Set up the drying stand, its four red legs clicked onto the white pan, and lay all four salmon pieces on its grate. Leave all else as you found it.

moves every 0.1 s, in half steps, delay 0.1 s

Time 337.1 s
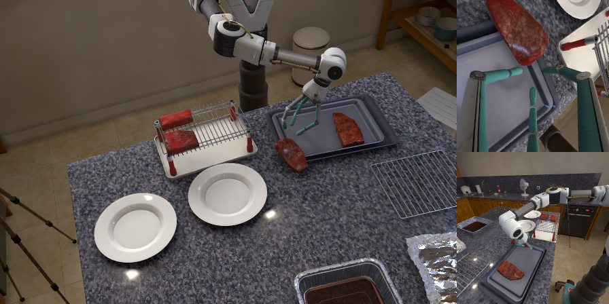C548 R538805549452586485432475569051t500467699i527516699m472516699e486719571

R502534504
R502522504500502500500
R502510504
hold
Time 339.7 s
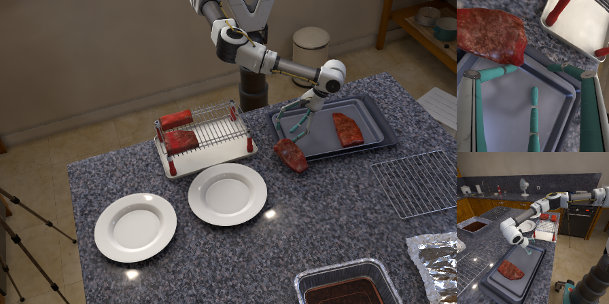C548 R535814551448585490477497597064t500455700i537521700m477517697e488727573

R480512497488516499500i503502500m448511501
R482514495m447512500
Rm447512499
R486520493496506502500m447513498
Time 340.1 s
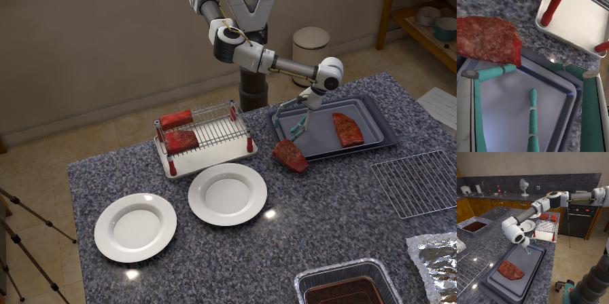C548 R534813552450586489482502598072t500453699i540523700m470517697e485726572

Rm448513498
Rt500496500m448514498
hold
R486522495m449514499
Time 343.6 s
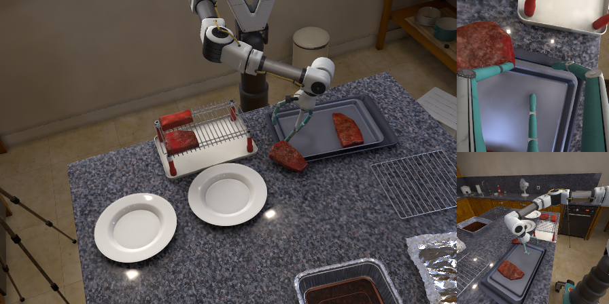C548 R533812553462592501510503599088t500448699i545526700m460525697e475724569

R459544492504514508500t500486501i503502500m469513502
R459544492504514506500t500487501i501501500m470510502
R459546492504516506500t500484501i503502500m467511501
R460546494t500483500m468511500
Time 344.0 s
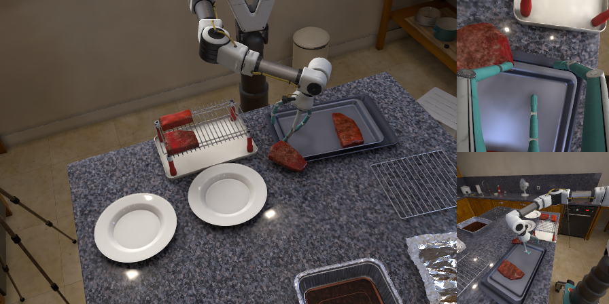C548 R531812553465593503514502599093t500446699i547527700m457527698e471724568

R464546494503512510500t500483500m468510500
R468546494t500483500
hold
R469546492505508512500m470509500
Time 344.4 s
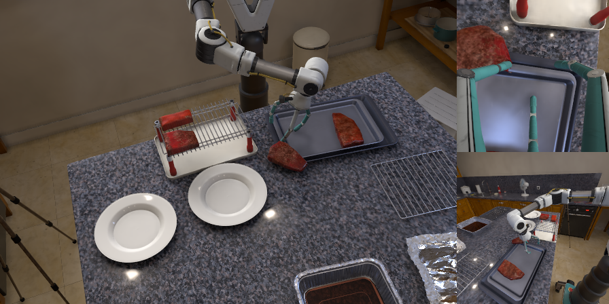C548 R531812553466594503516502599098t500444699i549528700m454527698e470724568

hold
Rm471509500
hold
hold
hold
hold
hold
hold
Rm472508501
Rt500485500
hold
Rm473508501
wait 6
Rt500486500m474508501
hold
Rm474507501
hold
hold
hold
hold
Rm475507502
hold
hold
hold
hold
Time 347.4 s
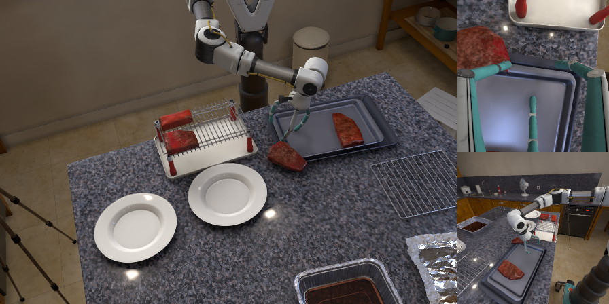C548 R530812554466594504517502599099t500443699i549528700m453527698e469725568

hold
Rt500487501
hold
hold
hold
Rm475507501
hold
Rt500486500
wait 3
Rt500486499
hold
R471548492505508510500t500483499i502501500m472508501
R469548492502512508500
R467548492502514506500t500481499i503502500m471509500
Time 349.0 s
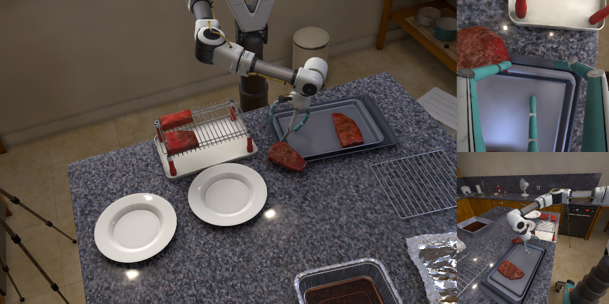C548 R530812554467594504517502598100t500443699i550529700m453527698e468725568

R465548492504516508500t500481499m469510499
R463548492506516508500t500481499i502501500
R461548492506518508500t500479499i503502500m467512498
R459546492506518508500t500480500i502501500
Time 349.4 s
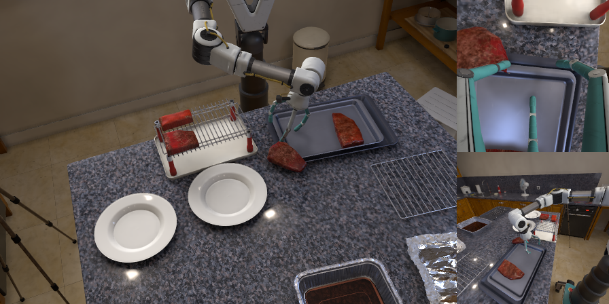C548 R530812554470595505521502598103t500441699i552530700m452527699e466725568

R459546492506518508500t500478499i503502500m466513498
R458548492508520508500t500480499i501500500m470511498
R456548493509520510500t500476498i504502500m468512497
R456548493509520510500t500476498
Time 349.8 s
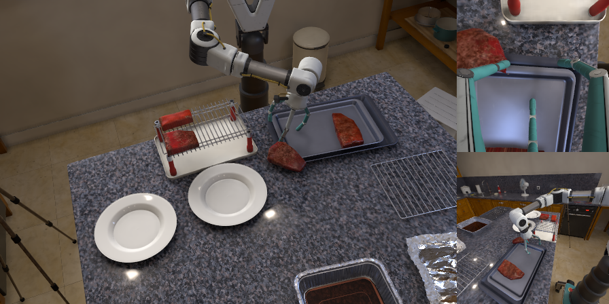C548 R530812554473596507525500597112t500440699i555532700m444532698e462725567

Rt500476498m473510498
Rm476509498
Rt500477498m479507498
Rt500477498m482507499
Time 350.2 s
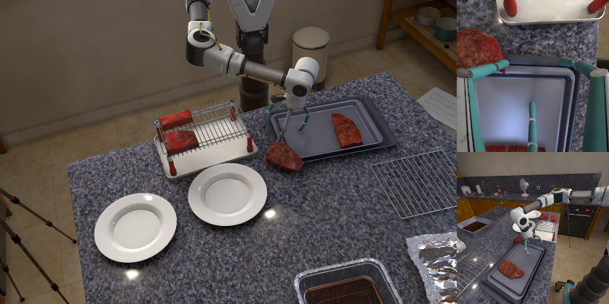C548 R529812555475597508527500596122t500438699i558533700m436535698e461726567

R463550492507512516500m486506500
Rm489505500
R465546492t500477498m493504501
R472540494507510516500m497502502
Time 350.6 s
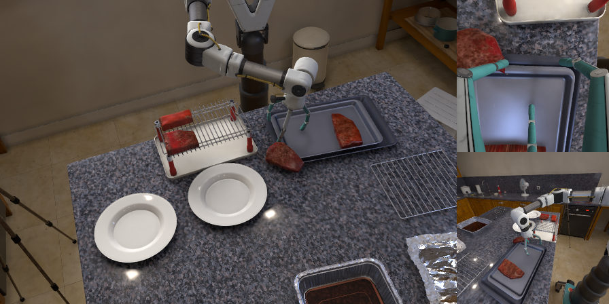C548 R529812555477597508528499596127t500437699i558533700m429537697e460726567

R478532493507508516500m501500503
R482524493505506514500m505499503
R486512495m508498503
R490500497501504512500t500479497m511497503
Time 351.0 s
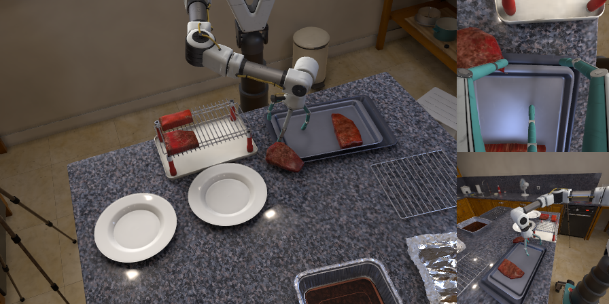C548 R530812555476597508528499596130t500435699i558533700m427538698e460726567

R496488498m512498502
R502478502498500508500m510499501
R504474504t500491499m506498500
R500482502498502504500t500497500m502499499
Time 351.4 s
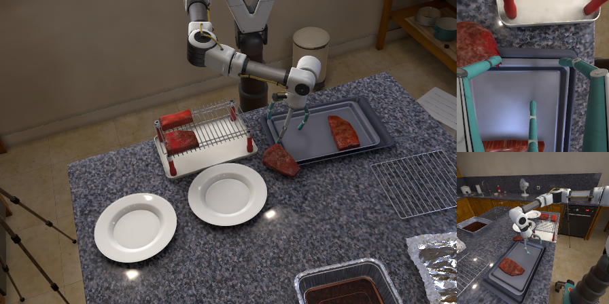C548 R530810554473596508528501596131t500421698i558533700m440535701e463724567

Rt500501501m500499499
Rt500504501
Rt500511501
R502498504500500500500t500512501
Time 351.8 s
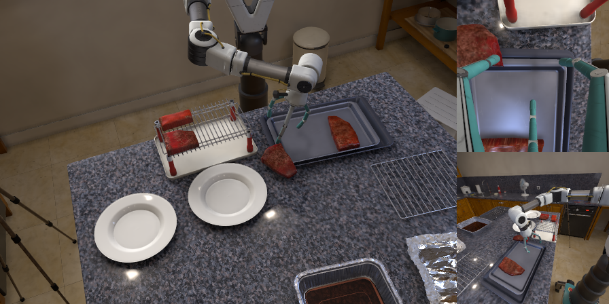C548 R529808554472596507529502596129t500420698i558533700m442533700e464723567

Rt500509501
hold
R504488500t500499500i502501500m498501500
R508470496498500498500t500499500
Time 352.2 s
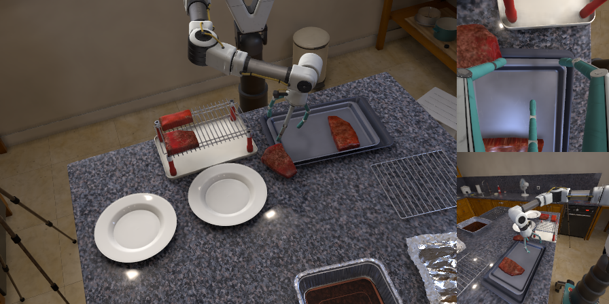C548 R529808554472596507529502596121t500432700i558533700m442533700e464723567

R507456482494500494500
R502460464483498487500
R493470444475498479500
R488480433469496476500
